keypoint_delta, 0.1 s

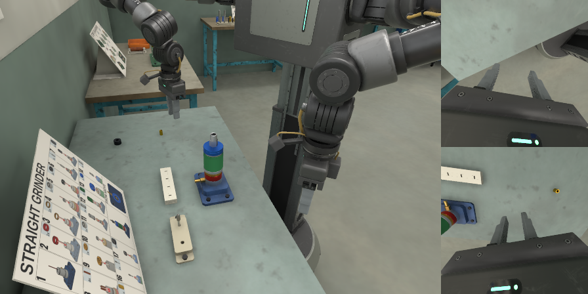R -156 443 876, 1 100 -1, -58 1 82, 29. L 198 427 445, 0 100 0, 39 0 92, 62. Base. Camera 607, 1 55 83, 100 -2 0

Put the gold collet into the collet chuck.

R466528551501501502494500497 L500500500 B500500500
